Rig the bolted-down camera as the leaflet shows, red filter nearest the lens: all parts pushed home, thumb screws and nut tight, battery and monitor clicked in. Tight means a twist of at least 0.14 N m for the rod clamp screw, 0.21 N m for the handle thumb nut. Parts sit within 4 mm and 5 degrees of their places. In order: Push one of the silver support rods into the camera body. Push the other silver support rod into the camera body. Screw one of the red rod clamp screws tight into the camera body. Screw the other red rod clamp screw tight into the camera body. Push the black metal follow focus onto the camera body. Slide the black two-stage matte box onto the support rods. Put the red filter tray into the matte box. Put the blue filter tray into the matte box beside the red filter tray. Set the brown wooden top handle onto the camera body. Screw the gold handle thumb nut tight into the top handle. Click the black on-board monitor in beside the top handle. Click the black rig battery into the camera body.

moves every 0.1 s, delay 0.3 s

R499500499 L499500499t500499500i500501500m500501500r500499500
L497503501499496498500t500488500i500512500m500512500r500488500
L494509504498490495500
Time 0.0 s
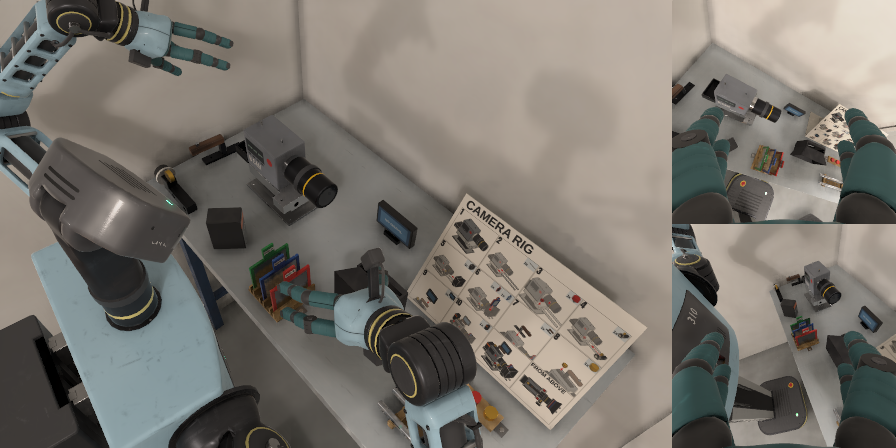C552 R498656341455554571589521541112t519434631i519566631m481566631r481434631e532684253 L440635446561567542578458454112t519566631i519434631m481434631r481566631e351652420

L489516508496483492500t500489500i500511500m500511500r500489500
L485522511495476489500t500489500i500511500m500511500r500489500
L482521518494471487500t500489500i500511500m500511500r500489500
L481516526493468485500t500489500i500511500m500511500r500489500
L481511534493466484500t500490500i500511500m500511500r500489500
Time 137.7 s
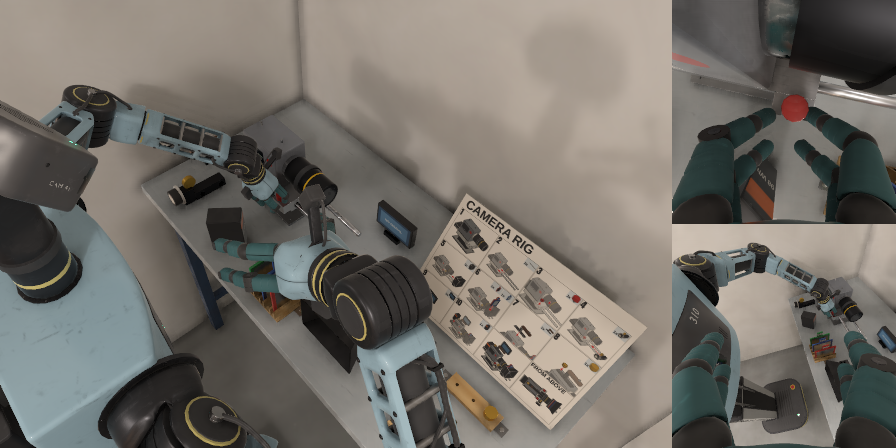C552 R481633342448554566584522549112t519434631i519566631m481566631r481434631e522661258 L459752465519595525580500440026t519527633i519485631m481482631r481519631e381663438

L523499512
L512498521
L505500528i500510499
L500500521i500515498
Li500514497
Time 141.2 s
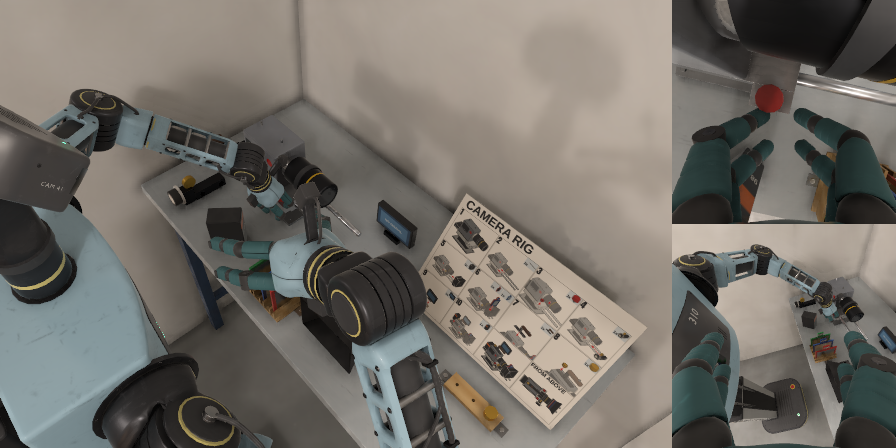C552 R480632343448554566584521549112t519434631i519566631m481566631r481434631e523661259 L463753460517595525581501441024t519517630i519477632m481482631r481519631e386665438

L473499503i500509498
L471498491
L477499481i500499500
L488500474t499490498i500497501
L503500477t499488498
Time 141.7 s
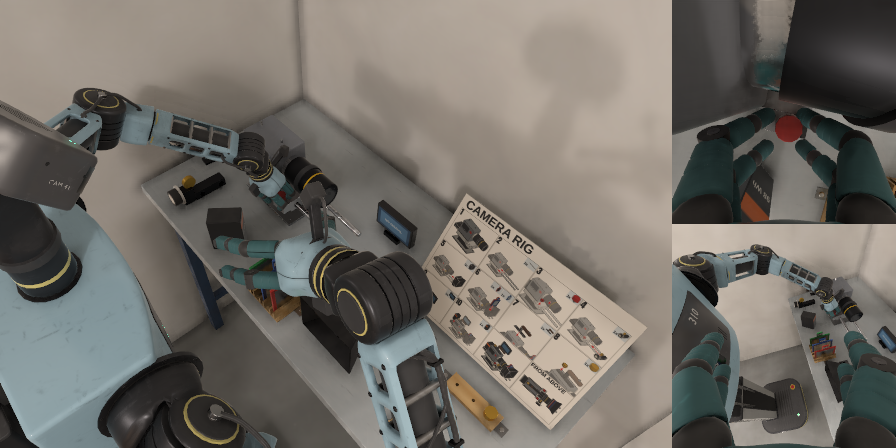C552 R481633343448554566584522549112t519434631i519566631m481566631r481434631e522661259 L462753468519595525580500440021t519522632i519485631m481482631r481520631e385664438

L520501485t500494499
L528501497t500499500i500498500
L527500507t500502500
L517498516
L508498527i500505500
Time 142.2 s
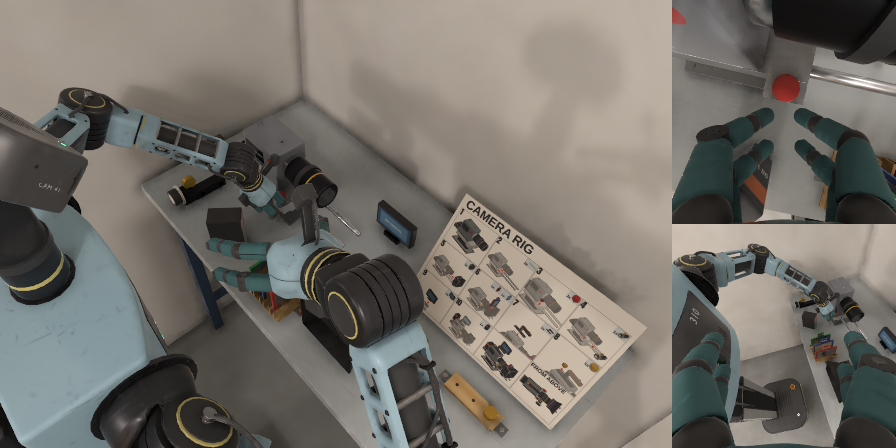C552 R479632343448554566584521549112t519434631i519566631m481566631r481434631e522661259 L459752460519595525580500440018t518516631i519483631m481482631r481519631e382664438

L497500527i500512498
L482501517i500515497
L473499503i500509498
L470498491i500502500r500499500
L477499481i500498501
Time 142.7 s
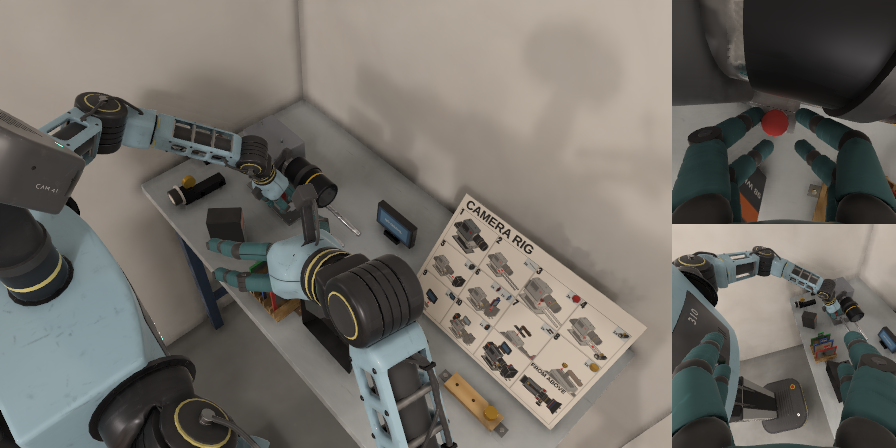C552 R480632343448554566584521549112t519434631i519566631m481566631r481434631e522661259 L465753466518595525580500440026t518518631i519476632m481482631r481519631e388665438

L487500474t499491498i500497501
L503500477t499488498
L519501485t500494499
L528501497t500499500
L527500507t500502500i500499500
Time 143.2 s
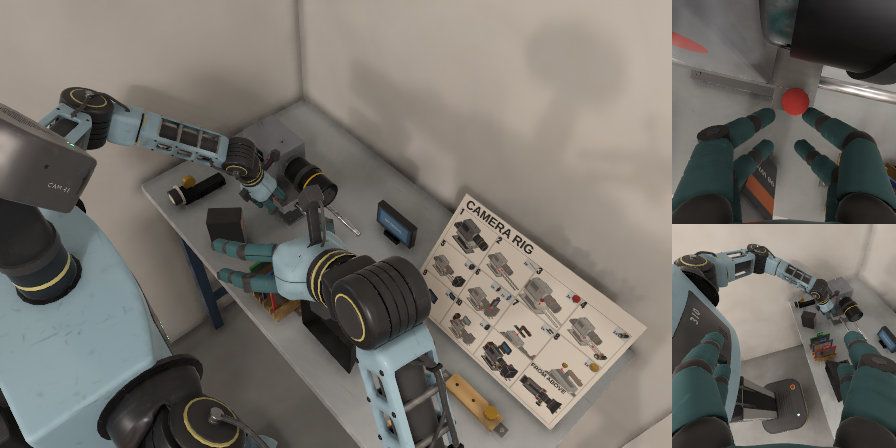C552 R480632342448554566584521549112t519434631i519566631m481566631r481434631e522661259 L457752463519595525580500440022t519522632i519483631m481482631r481519631e380664438

L517499516
L508498527e512497500
L505499532i500507500
L505500526i500509499
Li500510499
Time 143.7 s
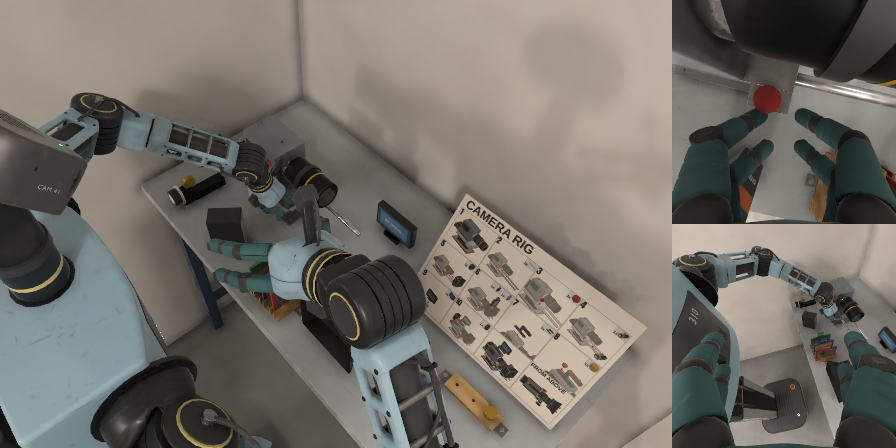C552 R479632342448554566584521550112t519434631i519566631m481566631r481434631e522661259 L463753460517595525581501441026t518518631i519476631m481482631r481519631e387666437

Li500503499
hold
Li500499500
L497499502
L488500501i500498500r500498499
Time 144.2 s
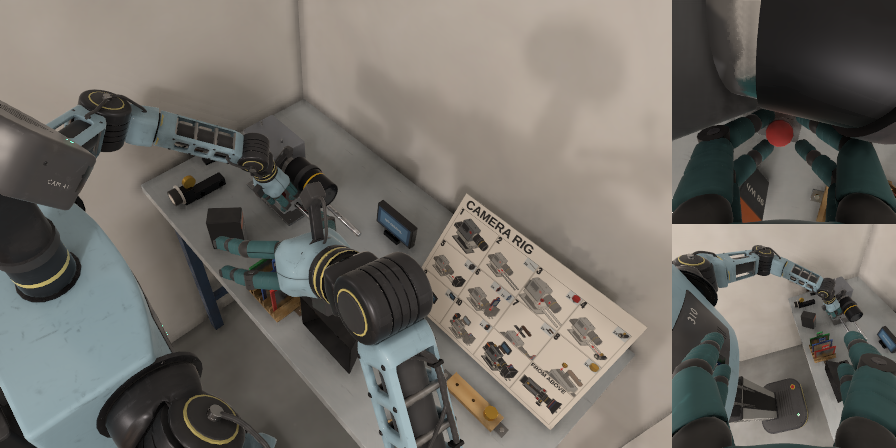C552 R481633343448554566584522549112t519434631i519566631m481566631r481434631e522661259 L465753468518595525580500441019t518519631i519484631m481482631r481520631e388665438

L477500500i500497500
L472500494r500497499
L474500486t500498500
L482501475r500499500
L493500471t499488497
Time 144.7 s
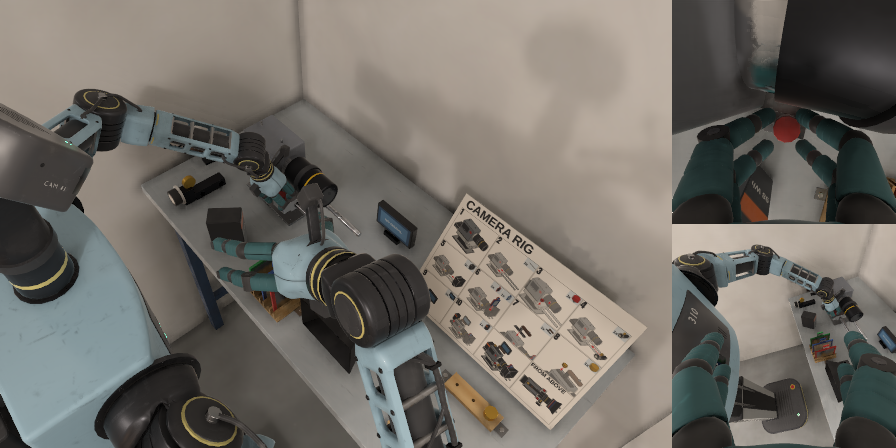C552 R480633343448554566584521549112t519434631i519566631m481566631r481434631e522661259 L462752468519595525580500440021t518520631i519483631m481482631r481520631e386664438

L510499479t499487497r500501500
L524500490t500496499
L528501503t500501500
L524500513t500503501
L512498522i500502500
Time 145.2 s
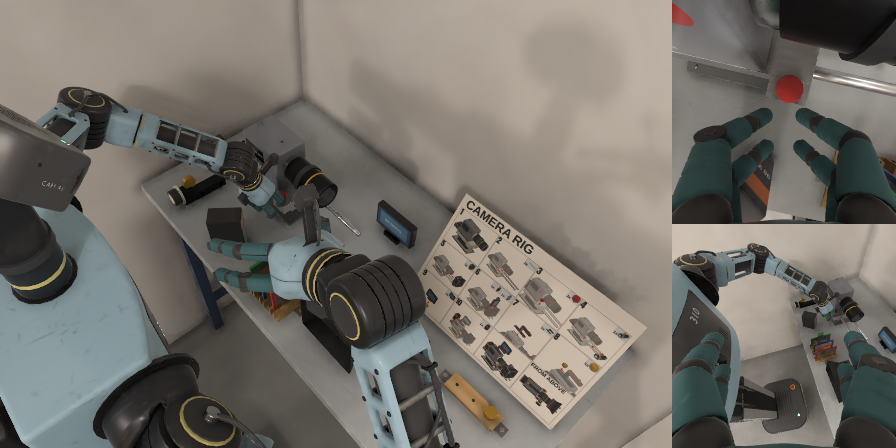C552 R479632342448554566584521549112t519434631i519566631m481566631r481434631e522661259 L458752460519595525580500440020t519517630i519481631m481482631r481518631e381664438

L504499531i500506500
L493500530
L481504516i500511499
L474501498i500506499
L473498485i500500501
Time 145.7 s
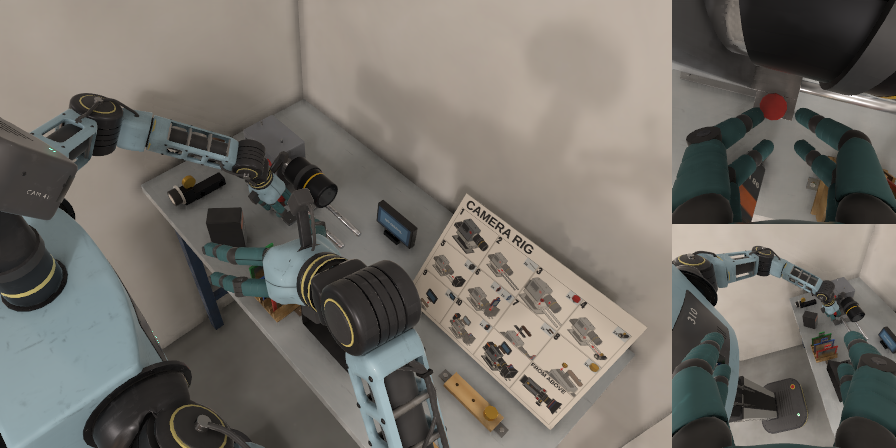C552 R478632341448554566584521550112t519434631i519566631m481566631r481434631e522661259 L463752462518595525581500442028t519518631i519474632m481482631r481519631e388665437

L481498475i500498501
L491499473t499490497i500497500
L503500484500497500500t499489497i500498500
L510501496499495500500t500497500
L513501506499493501500t500501500
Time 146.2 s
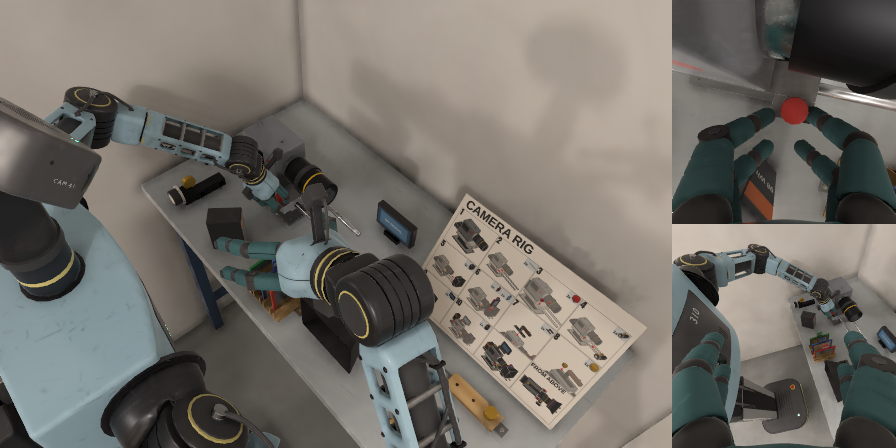C552 R481633342448554566584522549112t519434631i519566631m481566631r481434631e522661258 L458753464519595525580500440026t519525633i519484631m481482631r481519631e380664438

L513500510500493501500t500502501
L509499509501494500500
L505498507
L503498505500498499500
hold
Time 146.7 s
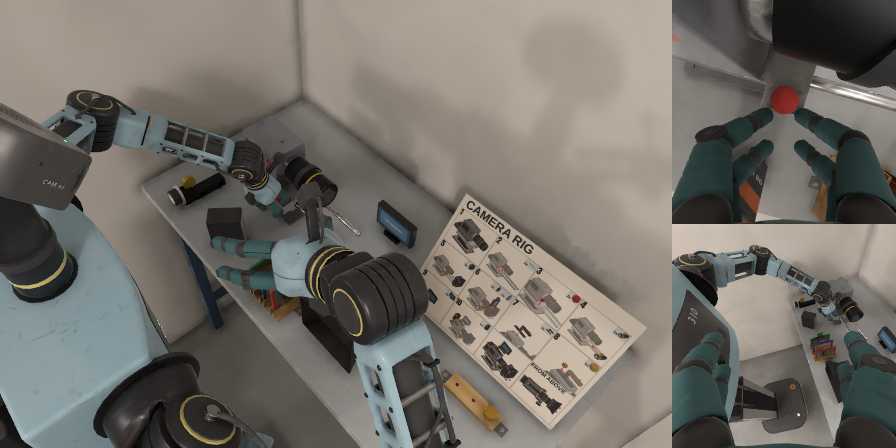C552 R480633343448554566584521549112t519434631i519566631m481566631r481434631e522661259 L460753462517595525583500445019t519517631i519482631m481482631r481519631e384665438

hold
Li500502499
Li500503499
hold
Li500502500m500504501r500496501
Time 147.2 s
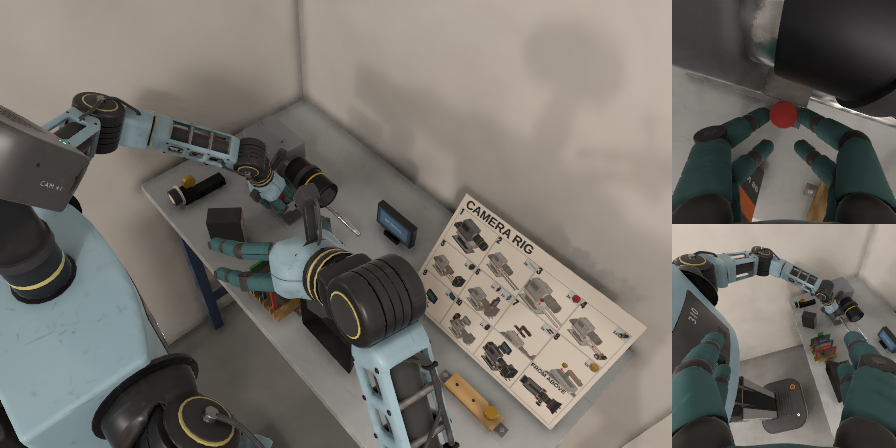C552 R480632343448554566584521549112t519434631i519566631m481566631r481434631e522661259 L462753465516595526586500449023t518519631i519480632m481482631r481519631e386666437

Li500501500
hold
Lt500498499i500503499m500501499r500498499
Lt500488495i500520492m500517492r500483492
Lt500477489i500535481m500531481r500469481
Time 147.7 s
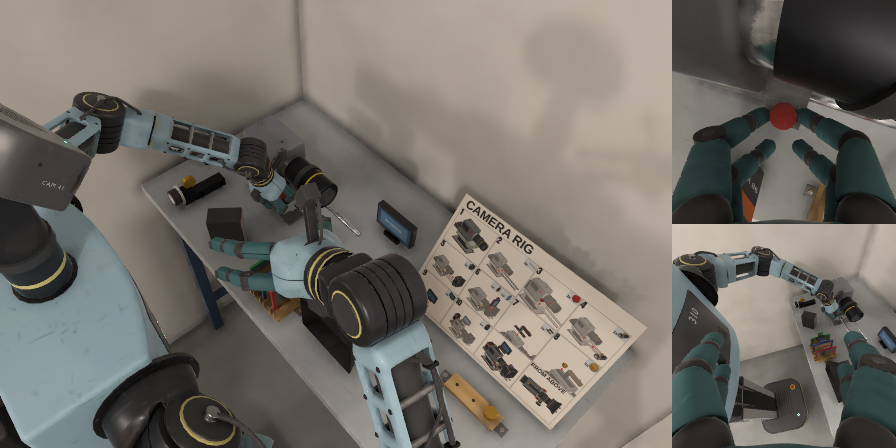C552 R480632343448554566584521549112t519434631i519566631m481566631r481434631e522661259 L463753465516595526586500449024t518519631i519479632m481484631r481516632e386666437

Lt500471484i500543471m500538472r500463472
Li500542472m500529478r500471478
L498499499501504500500
L497499500501511500500
L496498501500518500500i500542472
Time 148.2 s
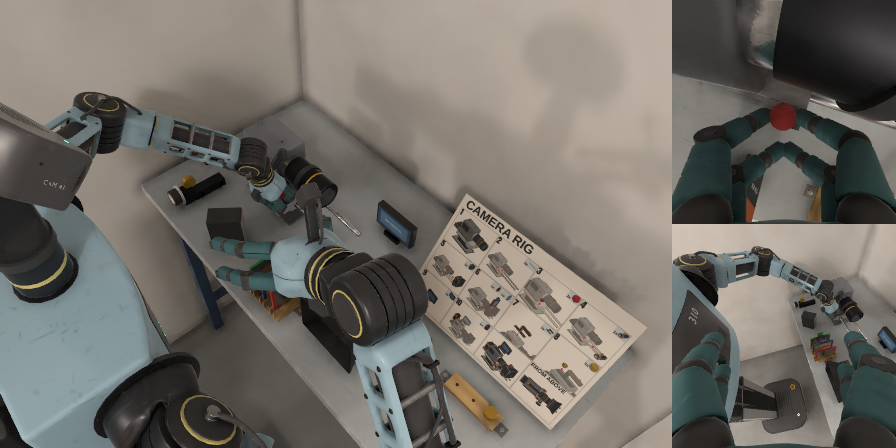C552 R480633343448554566584521549112t519434631i519566631m481566631r481434631e522661259 L463753465516595526586500449019t518516630i519481631m481495627r481505627e386666437

L495498502500522500500
L495498502500524500500
L496498502500524499500
L497498502500520499500
L498498501500513499500
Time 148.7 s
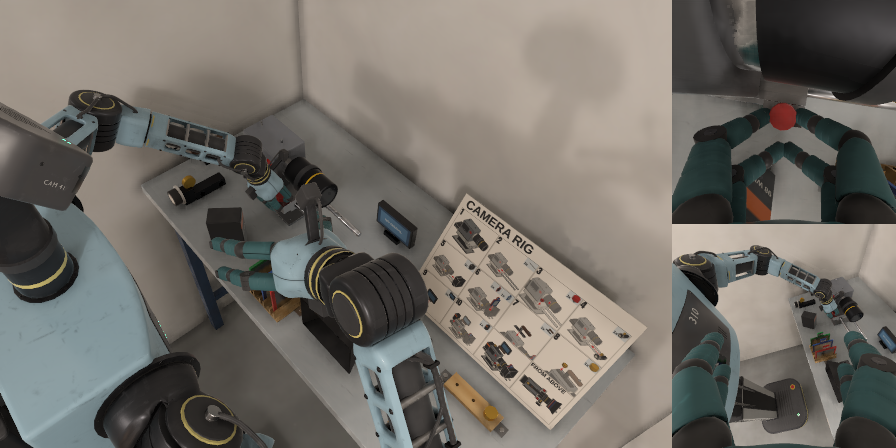C552 R480633343448554566584521549112t519434631i519566631m481566631r481434631e522661259 L462753465520595524576500435018t519516630i519482631m481495627r481505626e384665438

hold
hold
hold
L499498499
hold
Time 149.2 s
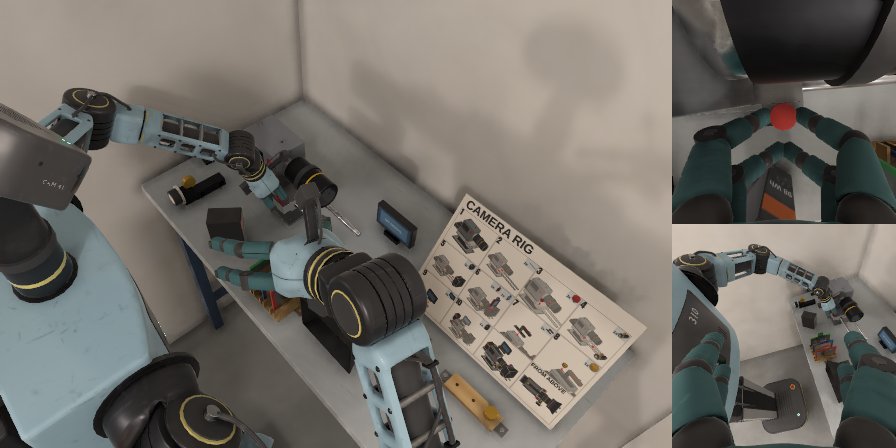C552 R480632343448554566584521549112t519434631i519566631m481566631r481434631e522661259 L461753466525595518559500419018t520517630i519482630m481495627r481505626e382664438

hold
Lt499485494i500523490m500516491r500484491
Lt500499500i500499500m500501500r500501500
Lt500502500i500498500m500498500r500502500
Lt500504500i500496500m500496500r500504500
Lt499508500i500493500m500487502r500512502
Lt499509500i500492500m500485503r500514503
Lt499504500i500495500m500486503r500514503
Li500499500m500490502r500510502
Lm500494501
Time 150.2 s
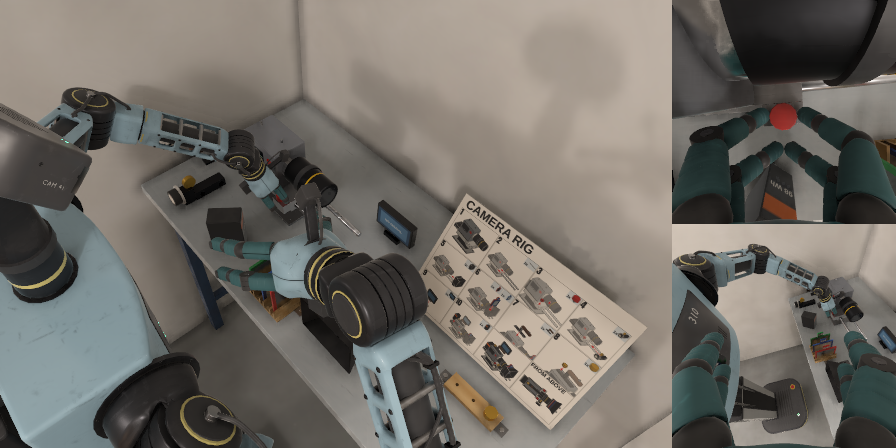C552 R480632343448554566584521549112t519434631i519566631m481566631r481434631e522661259 L461753466526595518558500419025t520520630i519479631m481492627r481508627e382664438

Lt500500501m500496501r500504501
hold
hold
L498485498t500512500i500488500m500487500r500513500
L494470498
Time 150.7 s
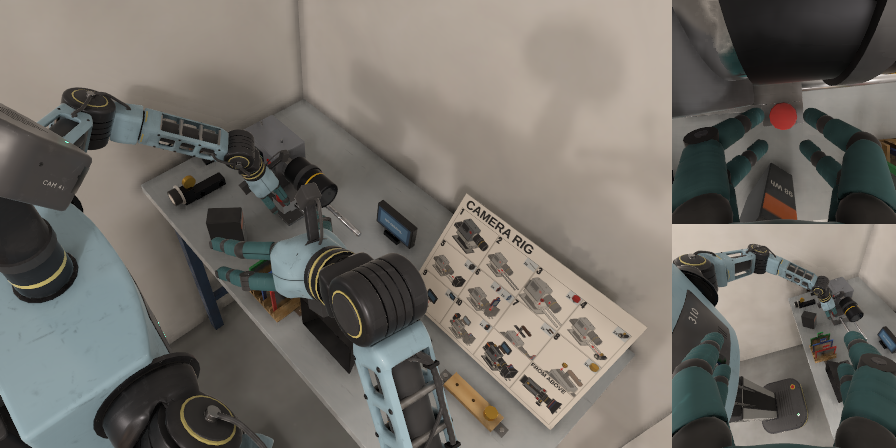C552 R480633343448554566584521549112t519434631i519566631m481566631r481434631e522661259 L461753466526595518558500418036t519526631i519474631m481475631r481525631e382664438

L480460498501500499500
L461460500501499499500i500495500
L441471503502498497500
L426485507503498496500
L417495509503498495500
L414499511503498495500
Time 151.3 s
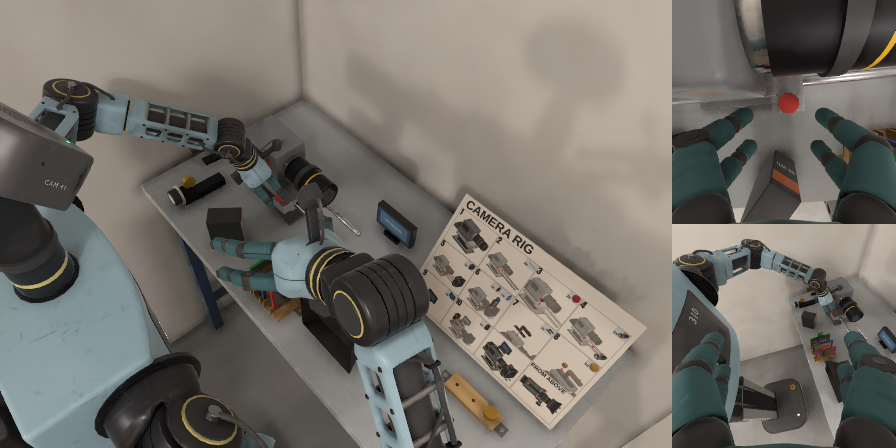C552 R480633343448554566584521549112t519434631i519566631m481566631r481434631e522661259 L456742466526595519558500418059t519538631i519463631m481463631r481537631e373658439

L414500511503497495500
L414500511503497496500
L415500510504497496500e457474467
L416501511504497495500e465477468
L423507512503497495500e475485475
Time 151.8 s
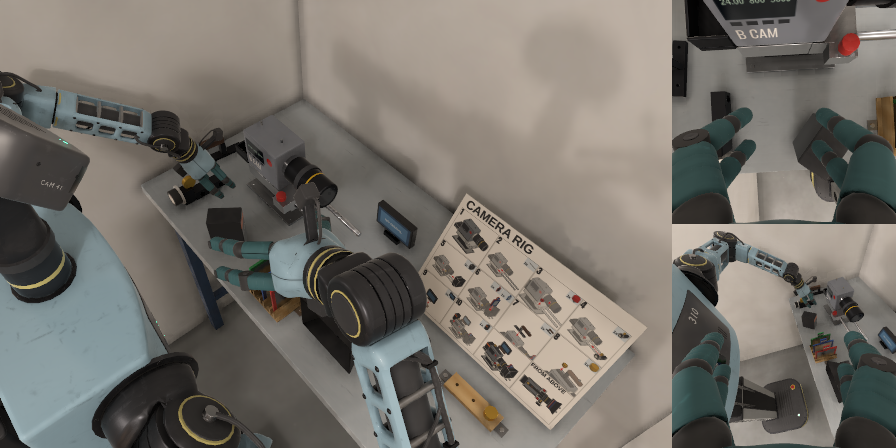C552 R480632343448554566584521549112t519434631i519566631m481566631r481434631e522661259 L423738470532591524561500420060t519538631i519462631m481462631r481538631e346647430

L433516515503498496500
L459525517503498497500
L485531516
L500524511
hold
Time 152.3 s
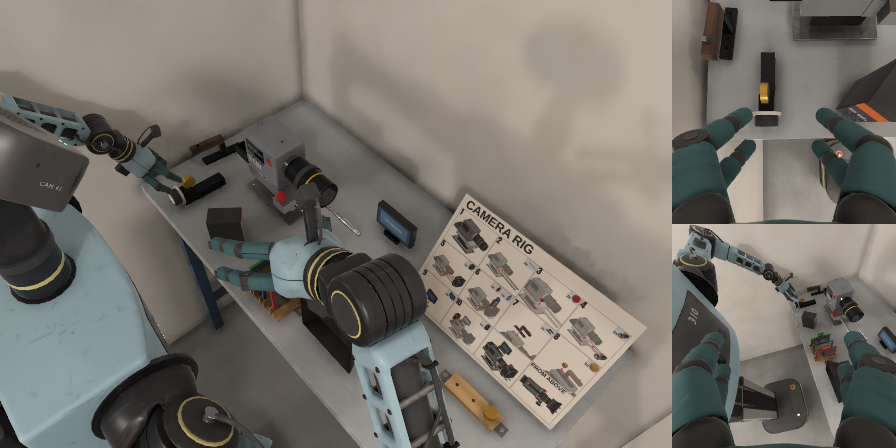C552 R480632343448554566584521549112t519434631i519566631m481566631r481434631e522661259 L390740475538588530564499423060t519538631i519462631m481462631r481538631e332639418

L501504501500500501500
hold
hold
hold
L506511504
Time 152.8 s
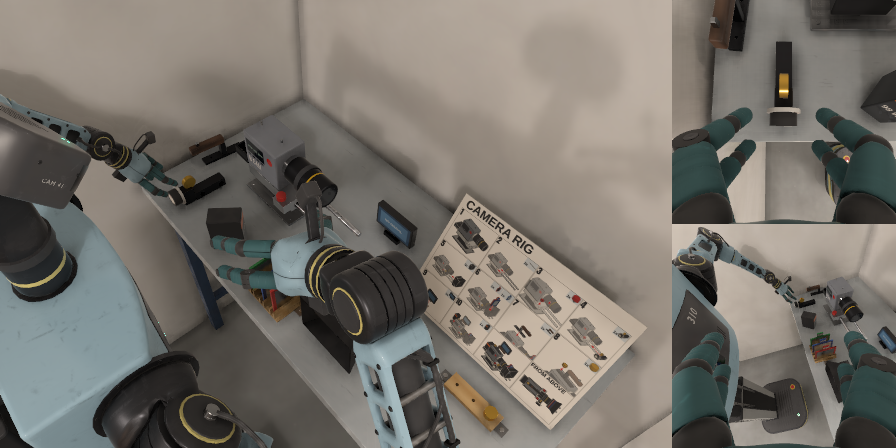C552 R480633343448554566584521549112t519434631i519566631m481566631r481434631e522661259 L387749480538587532565499424060t519538631i519462631m481462631r481538631e336643422

L512524509
L517533512
L516534513
L512529511
L508522507
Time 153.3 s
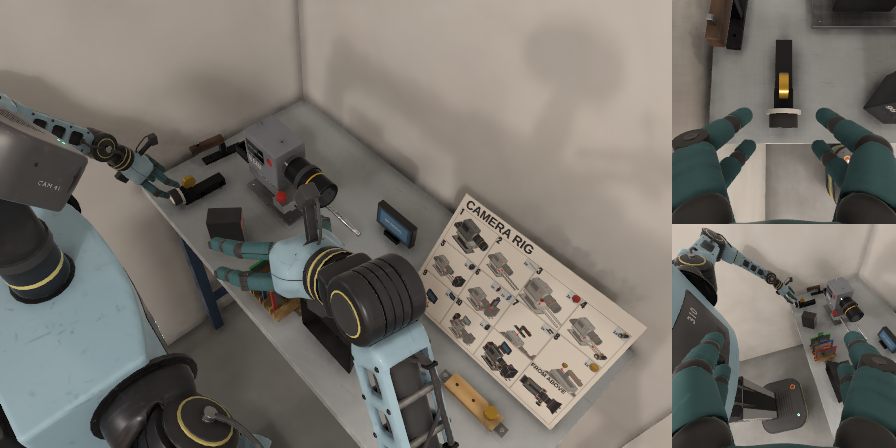C552 R480632343448554566584521549112t519434631i519566631m481566631r481434631e522661259 L388752481538587531564499424060t519538631i519462631m481462631r481538631e339645425

L504513503
hold
hold
hold
hold
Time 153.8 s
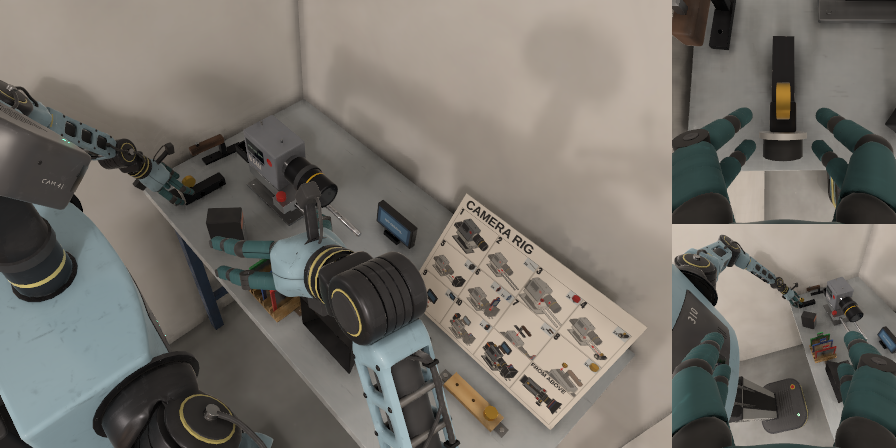C552 R480632343448554566584521549112t519434631i519566631m481566631r481434631e522661259 L394764485538587531564499423060t519538631i519462631m481462631r481538631e348653431

Lt500495500i500505500m500505500r500495500
hold
Lt500495500i500505500m500505500r500495500
Lt500495500i500505500m500505500r500495500
Lt500495500i500505500m500505500r500495500
Lt500495500i500505500m500505500r500495500
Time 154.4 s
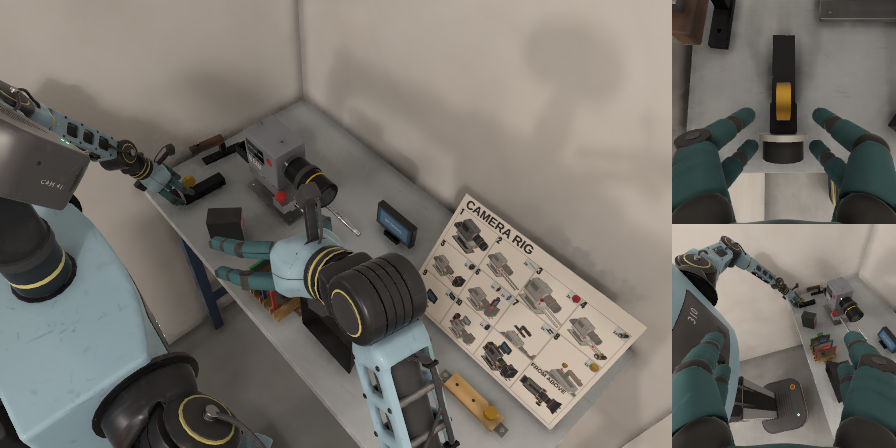C552 R480633343448554566584521549112t519434631i519566631m481566631r481434631e522661259 L394764486538587532564500424054t519535631i519465631m481465631r481535631e349654431

Lt500495500i500505500m500505500r500495500
Lt500495500i500505500m500505500r500495500
Lt500495500i500505500m500499500r500495500
Lt500495500i500505500m500499500r500501500
Lt500495500i500505500r500501500
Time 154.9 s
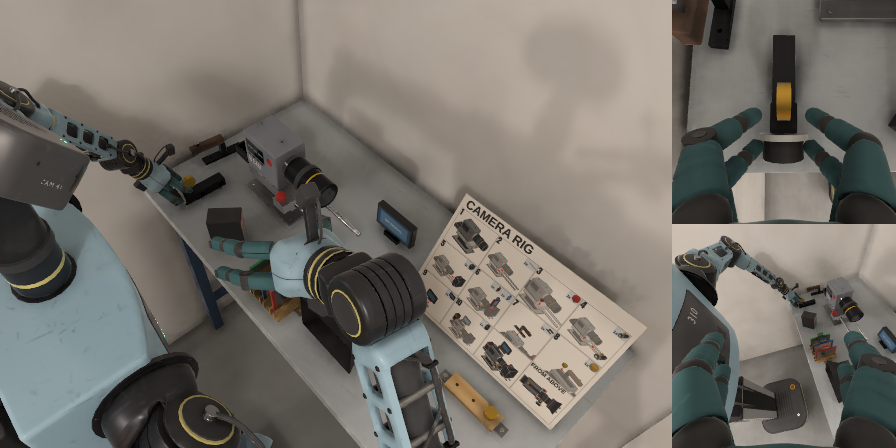C552 R480632343448554566584521549112t519434631i519566631m481566631r481434631e522661259 L394764486538587532564500424039t519527631i519472631m481471631r481529631e349654431

Lt500495500i500505500r500501500
Lt500495500i500505500
Lt500495500i500505500
Lt500495500i500505500
Lt500495500i500505500
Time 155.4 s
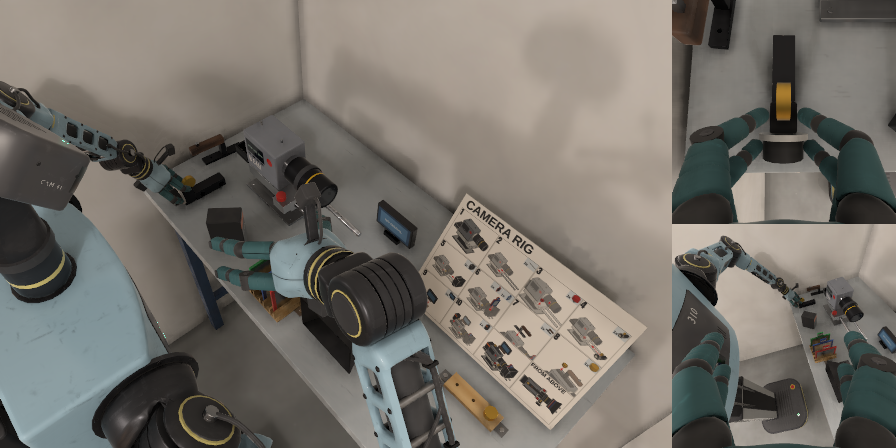C552 R480633343448554566584521549112t519434631i519566631m481566631r481434631e522661259 L394764486538587532564500424025t519520631i519479631m481470631r481529631e349654431

Lt500495500i500505500
Lt500495500i500505500
Lt500495500i500505500
Lt500499500i500501500m500501500r500499500
Lt500489494i500517492m500519495r500482495
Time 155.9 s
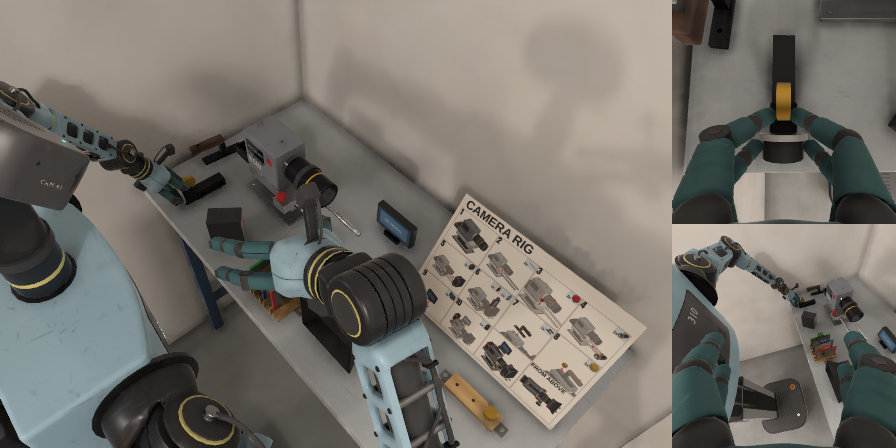C552 R480632343448554566584521549112t519434631i519566631m481566631r481434631e522661259 L394764486538587532564500424011t519512631i519485631m481470631r481529631e349654431

Lt500478487i500531481m500535486r500465486
Lt500471481i500540469m500545476r500456476
Lt500473482i500539470m500543477
Lm500542478r500458477
Lt500474483i500539471
hold
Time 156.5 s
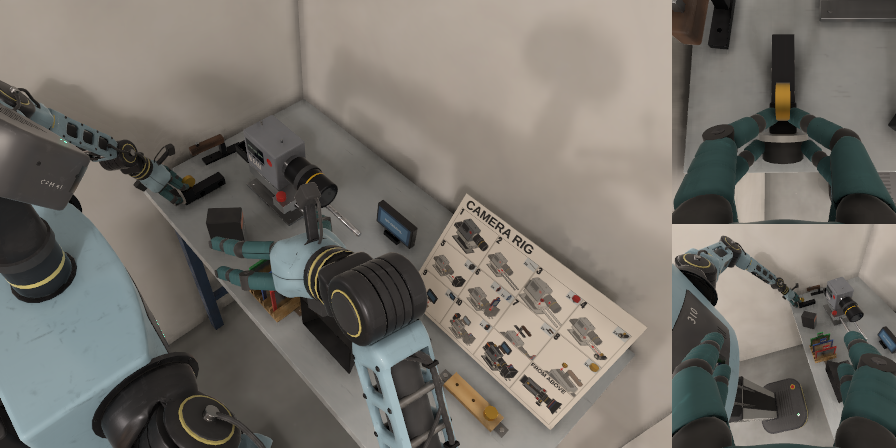C552 R480633343448554566584521549112t519434631i519566631m481566631r481434631e522661259 L394764485538587532564500424005t519510630i519488630m481473630r481525631e349654431

hold
L500488500501500500500
L501476499
L506462495
L511453490
L518443486e470481478
L525432483e468485474
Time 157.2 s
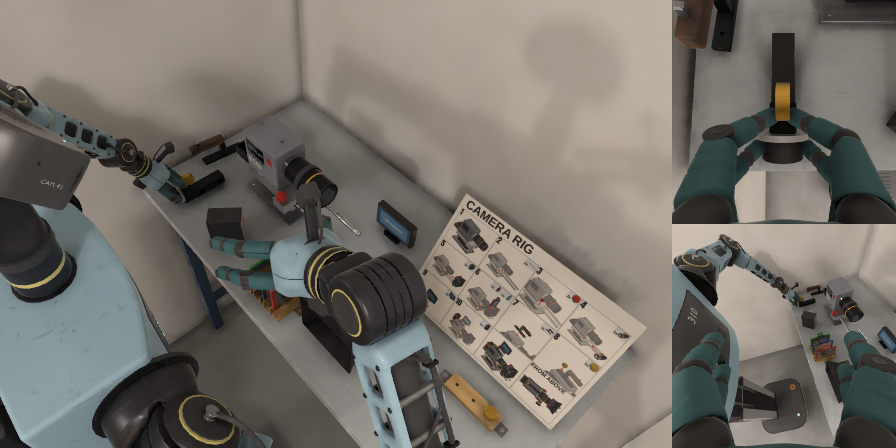C552 R480633343448554566584521549112t519434631i519566631m481566631r481434631e522661259 L394761486538587532564500423005t519509630i519488630m481473630r481525630e347652430

Re501501502 L530424480e470489472
L533420478e475492475
L535418477500500499500e482494480
L535419477e489498488
L538421475
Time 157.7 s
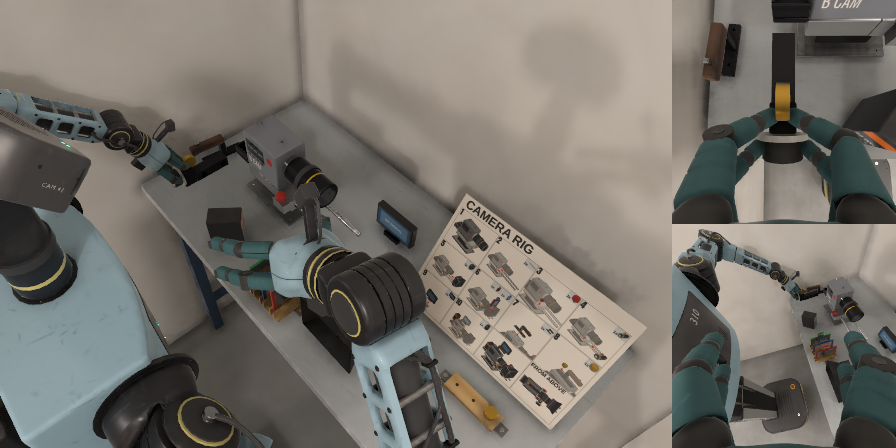C552 R480633343448554566584521549112t519434631i519566631m481566631r481434631e523661259 L401738481537587532565501424005t519509630i519488630m481473630r481525630e335644421

L542426472
L551440466
L561459460
L570477454
L574489451
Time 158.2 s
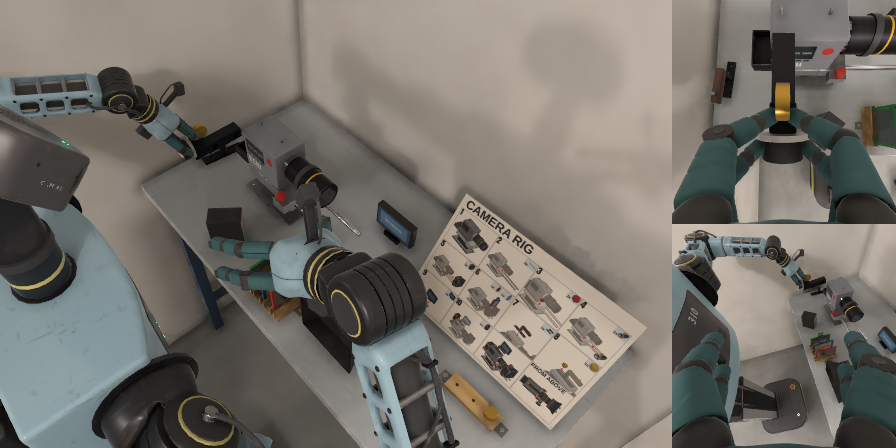C552 R480633343448554566584521549112t519434631i519566631m481566631r481434631e522661259 L416705472537587533565500424005t519509630i519488630m481473630r481525630e331642416

L575495450500500499500
L575497450e573502540
L574501450e581502533
L573507451500500499500e586502525
L568521453
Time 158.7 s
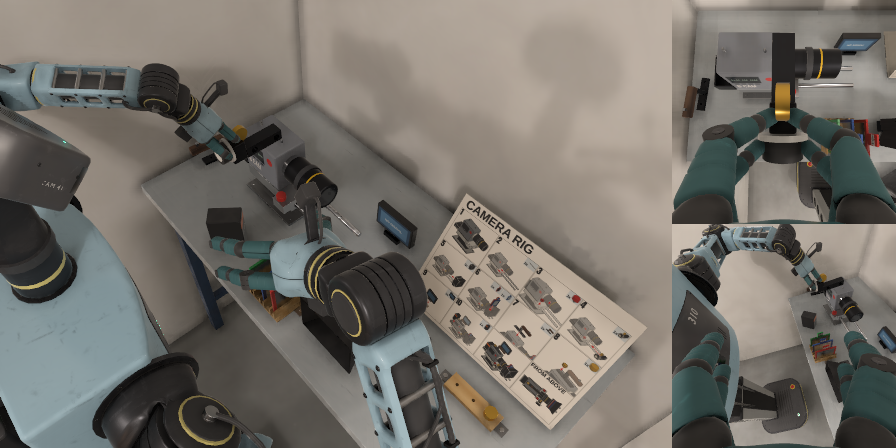C552 R480633343448554566584521549112t519434631i519566631m481566631r481434631e522661259 L444695454537587532565501424005t519509630i519488630m481473630r481525630e348643431

L562538457
L554553462t500475485i500539470
L548563466
L544568469
L541571470
